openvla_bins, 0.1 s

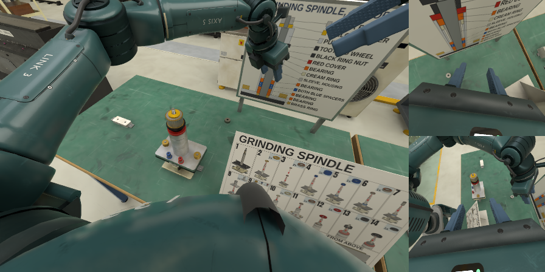R 194 -142 225, -70 24 68, 34 -72 61, 57. L 214 -201 505, 49 31 81, 51 66 -56, 48. Base. Head 15 50. Camera 568, 0 -64 -77

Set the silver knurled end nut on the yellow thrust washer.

128 128 128 128 128 128 132 132 129 137 128 118 117 111 128 128 128 128 128
